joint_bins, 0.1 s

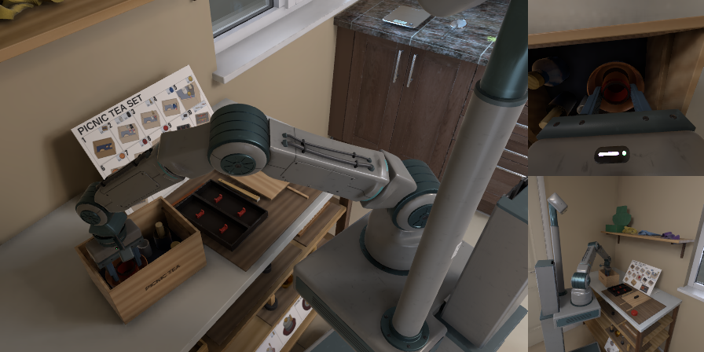R joints -61 56 -16 74 17 52 37, 450 498 65, 1 1 -100, -8 100 1, 50. Torso joints 597. Base. Camera -226 583 892, 59 -44 -68, -62 -78 -3

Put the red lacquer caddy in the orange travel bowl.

128 129 128 128 128 127 128 94 128 128 128 128
